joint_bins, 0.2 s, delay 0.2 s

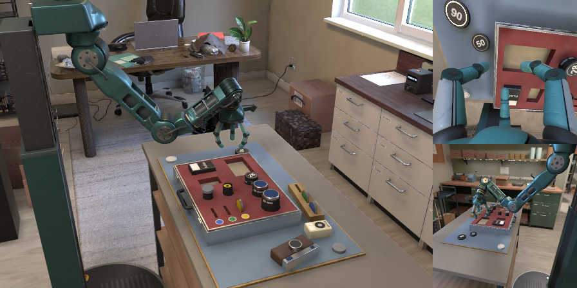R joints 13 33 94 42 -112 123, 541 -40 140, 0 -1 -100, -41 -91 1, 65, tips 0 -41 153, 35 20 152, -35 20 153. Torso joints 672. Base. Camera 15 -1437 885, 28 85 -45, 95 -32 -1

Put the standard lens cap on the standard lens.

118 132 104 128 134 102 112 128 128 128 128 128 128 128 128 128 128 128 128 128
